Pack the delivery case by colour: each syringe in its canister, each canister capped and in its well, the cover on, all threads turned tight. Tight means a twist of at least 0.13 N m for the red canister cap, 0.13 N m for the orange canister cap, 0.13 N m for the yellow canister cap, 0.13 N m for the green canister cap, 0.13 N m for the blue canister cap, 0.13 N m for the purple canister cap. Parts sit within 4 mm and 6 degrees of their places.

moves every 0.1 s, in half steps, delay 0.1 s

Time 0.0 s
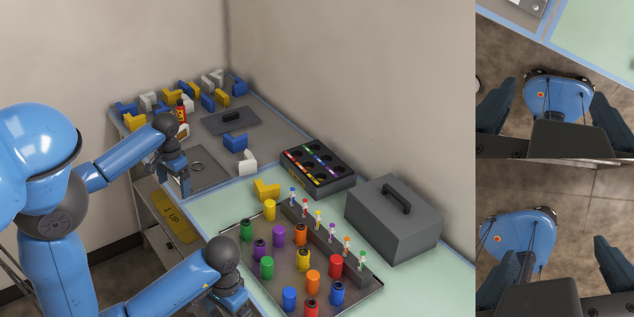C538 R487748414500600500573500432094e418714382 L445747529500600500573500432094e381704484

hold
R509498504 L497494495502500499500
R524498512502502499460 L493488486505500495460
R547498526505504495460 L487476472511500488460
R576496542506506493460 L478460455519500482464
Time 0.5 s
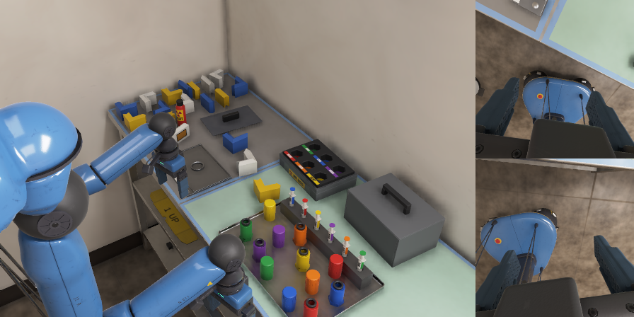C538 R491747416501600502573500431094e420715383 L444745527503600503573500432078e380705482

R596494551506508493500 L473450446524500477500
R604492555508510492500 L473450444524500477500
R607492558509510490460 L477458453521500483500
R608494561509510490500 L485472469514500487500
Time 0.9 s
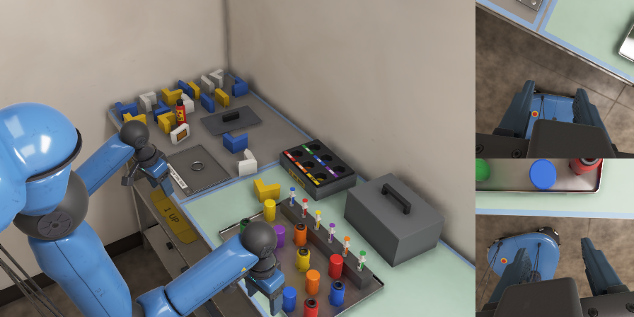C538 R512746427507600506568500427057e437714391 L439735516519596521573500432050e366712470

R610494563509508490500 L493486486506500493500
R610494563509508490500 L497496495502500499500
R610494561509510488500
R609492559509510488500
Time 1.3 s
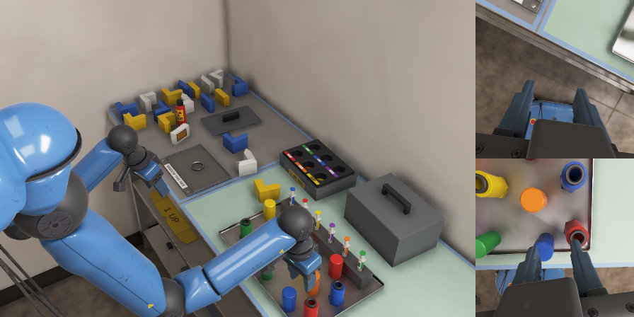C538 R533745439513599511564500423038e456708400 L437732513523594525573500432050e360713466

R607492558507510489500 L500500500
R607492558507510489500
R605492558507508487500
R600494554507508487500
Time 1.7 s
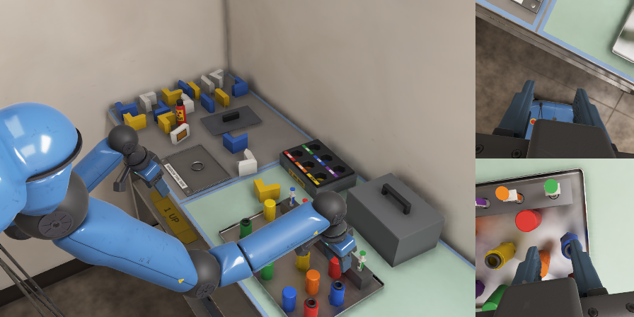C538 R560744454523596516557500418038e473697409 L437732513523594525573500432050e360713466

R580494543506506491500
R553494528503504495500
R527498515
R509498504501502496500
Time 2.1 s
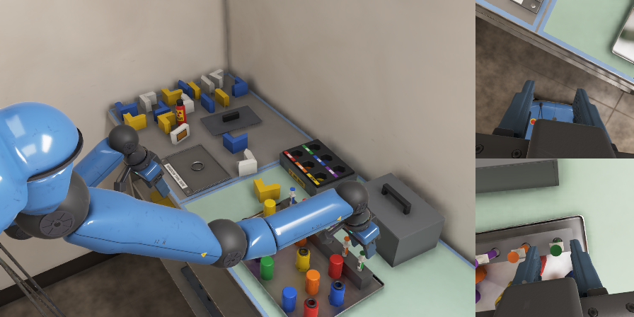C538 R575743462528594518554500416038e487683416 L437732513523594525573500432050e360713466

hold
R498500500
hold
R500508500
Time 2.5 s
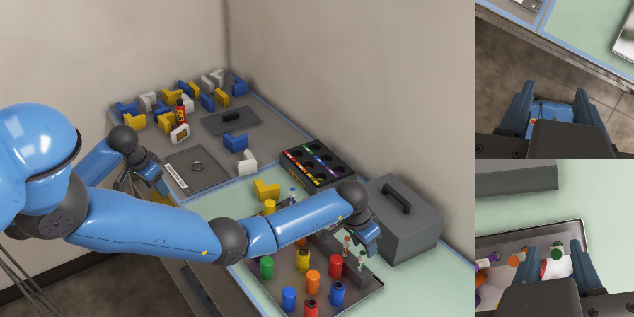C538 R576743463529594518553500415038e487682417 L437732513523594525573500432050e360713466

R498518500
R498534500502500500500
R498550500502498500479
R500546498
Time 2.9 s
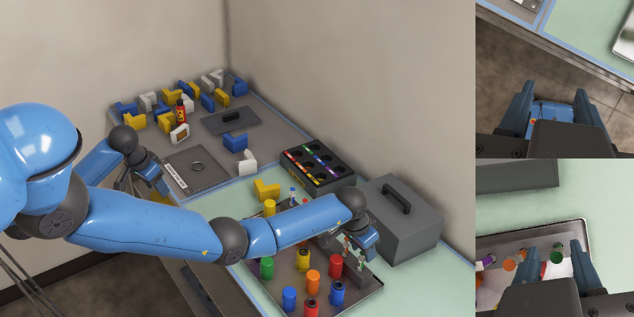C538 R575747463529594518553500415038e487682417 L437732513523594525573500432050e360713466

R500534498500500500500
R500520500
hold
R496506499500500502495
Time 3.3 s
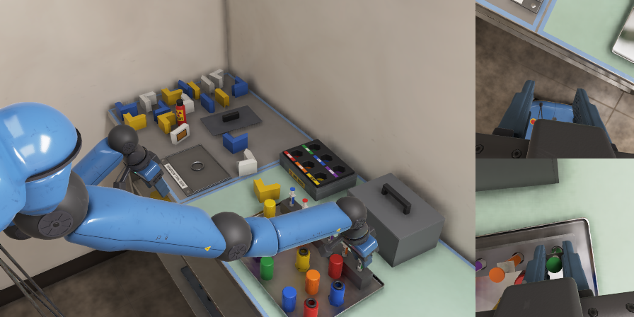C538 R576754463529594519553500415020e489680417 L437732513523594525573500432050e360713466

R498506500500500502500
hold
hold
R498490500
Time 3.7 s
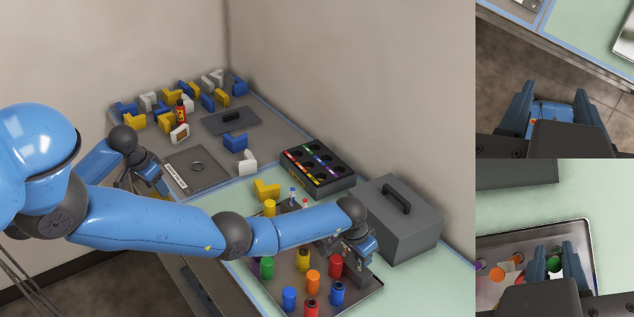C538 R576754463529594519553500415020e490679417 L437732513523594525573500432050e360713466

R498472500
R500444500
R496426501500498500500
R479426509500492500500
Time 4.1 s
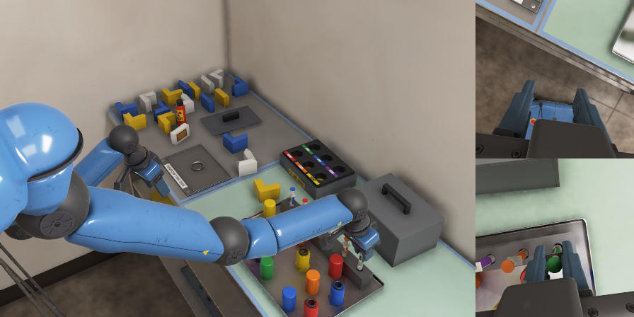C538 R576746463529594519553501415020e488682417 L437732513523594525573500432050e360713466

R460436521500482500500
R430458538500468500500
R406478554500456500500
R394492560500452502500
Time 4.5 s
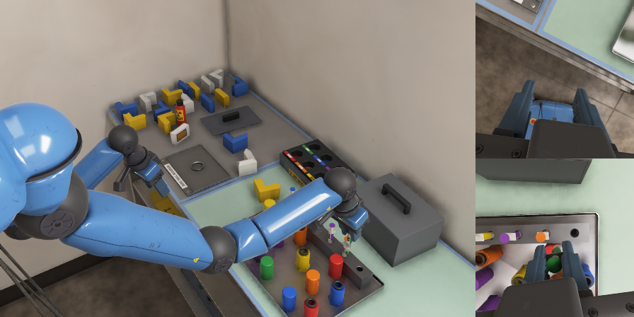C538 R564734469525594524568500427020e482688416 L437732513523594525573500432050e360713466

R392498561500452502500
R390500561500450500500
R390500561500450500500
R390500561500452502500
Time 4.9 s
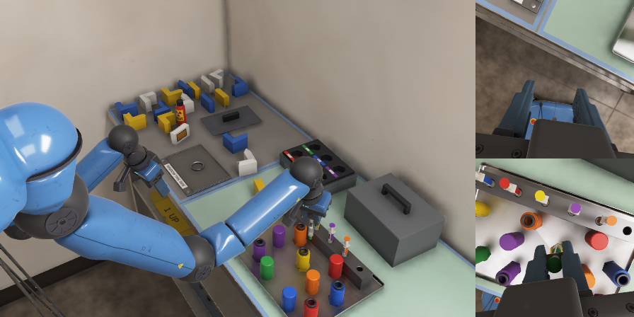C538 R540733482515594531590500456020e470696417 L437732513523594525573500432050e360713466

R390500561500452502500
R392498559501450502500
R393500557501452502500
R399502555500454500500
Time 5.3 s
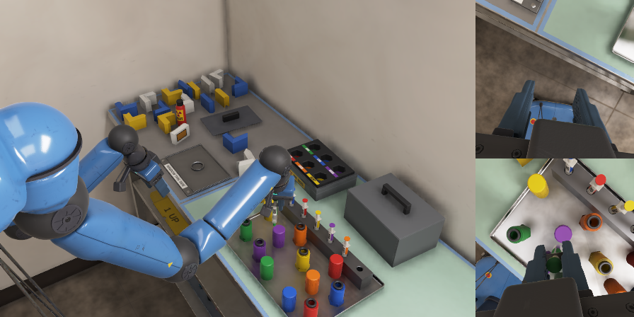C538 R516733495502594534600501492020e461700420 L437732513523594525573500432050e360713466

R409508549500458500500
R438516534501472502500
R467520516501486502500
R488514505500494500500
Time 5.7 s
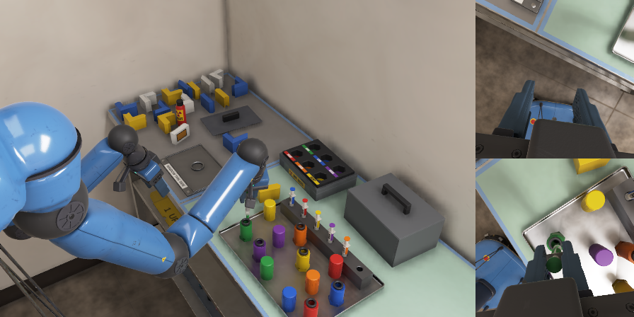C538 R500735504493594534599501517020e456700424 L437732513523594525573500432050e360713466

hold
hold
hold
R500510498502500500500
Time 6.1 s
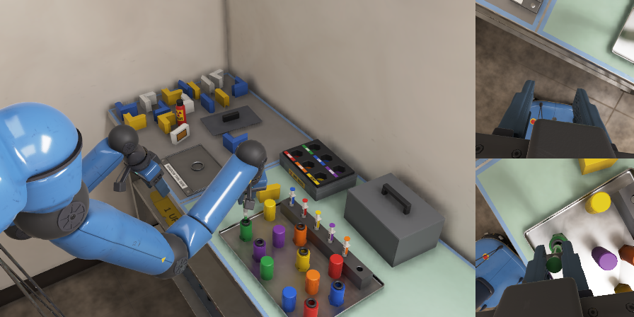C538 R499737505492594534598501520020e455701424 L437732513523594525573500432050e360713466

R499522498
R499534498502500499500
R500538498
R500548498
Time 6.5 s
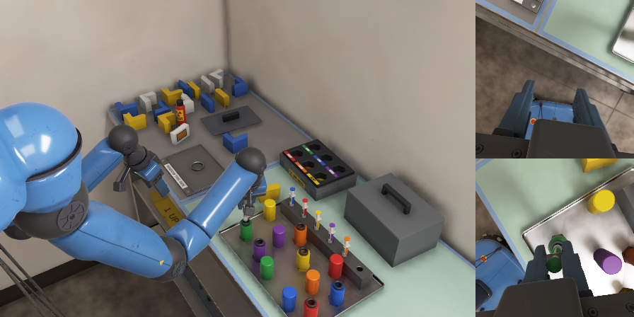C538 R498741504493593535598500520020e454702422 L437732513523594525573500432050e360713466

R500552500
R500542500
R500526500500500500518
R500512500
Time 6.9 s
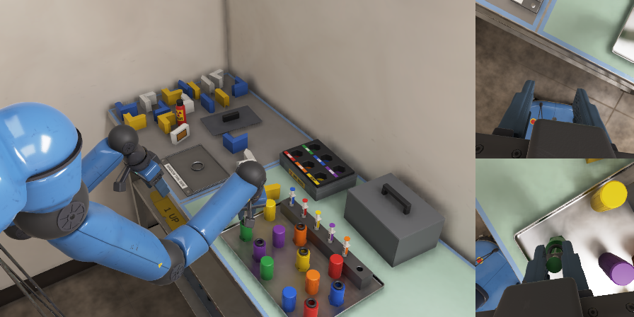C538 R499752504493593535598500520020e453703421 L437732513523594525573500432050e360713466

R500502500
hold
hold
hold
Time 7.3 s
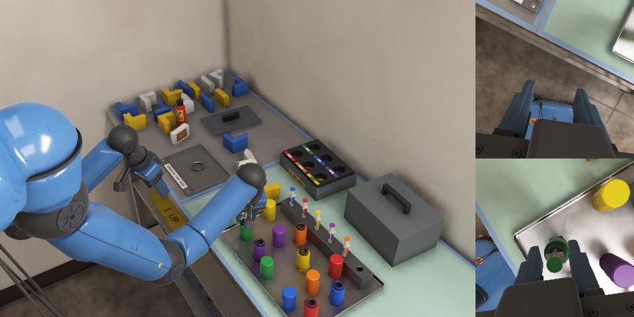C538 R499753504493593535598500520038e453703421 L437732513523594525573500432050e360713466

hold
hold
hold
hold
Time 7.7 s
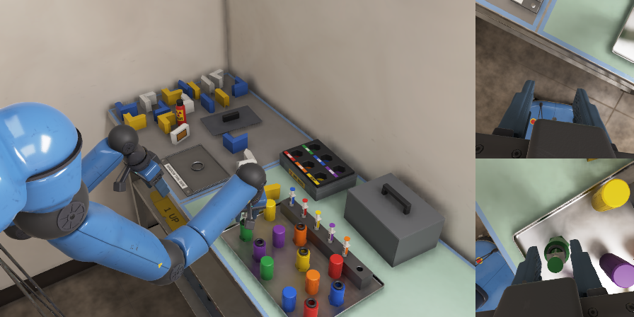C538 R499753504493593535598500520038e453703421 L437732513523594525573500432050e360713466

R500496500
R500484500
R500468498500500500512
R501452494498496500500
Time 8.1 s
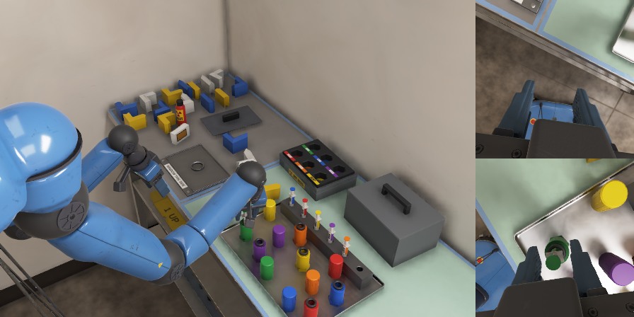C538 R499752504493593535598500520038e453703421 L437732513523594525573500432050e360713466

R504446484494488499500
R516468453484472496500
R529498419477456492500
R537522402476448488500
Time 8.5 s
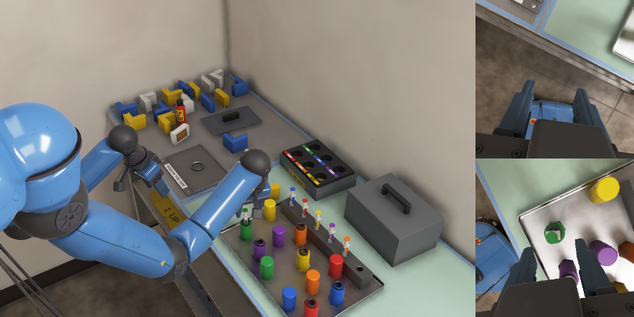C538 R501743497491596526594500535050e455701422 L437732513523594525573500432050e360713466

R539538394475446485500
R536544398477450486500
R533538409481454485500
R525528434487466486500
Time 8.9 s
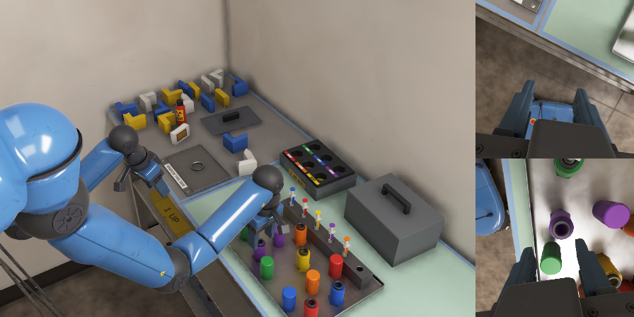C538 R510751475495600506573500568050e456703417 L437732513523594525573500432050e360713466

R514516460492480492500
R507508481495490495500
hold
hold
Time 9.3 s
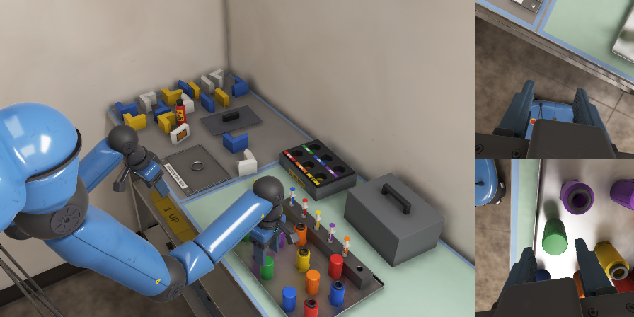C538 R513754467500600500563500578050e454705413 L437732513523594525573500432050e360713466

hold
R498510501
R498524501
R498542501
R500552500500500500476
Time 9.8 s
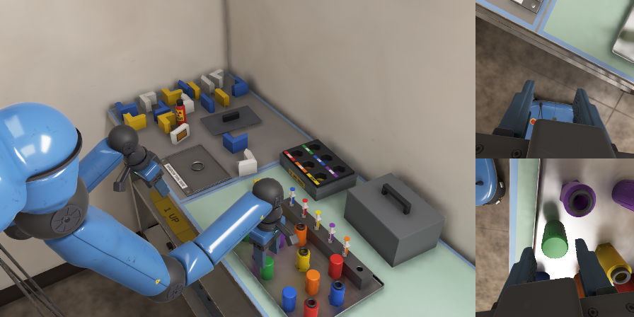C538 R512756467500600500563500578050e454706413 L437732513523594525573500432050e360713466

R500544500
R500530500
R498514500500500500500
hold
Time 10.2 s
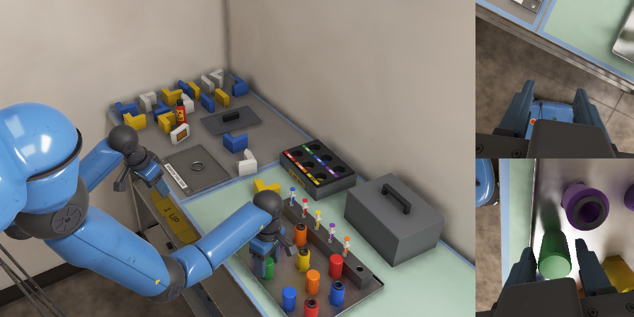C538 R512766467500600500563500578050e454706413 L437732513523594525573500432050e360713466

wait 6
R500498500
hold
hold
R500484500
R500466500500498500500
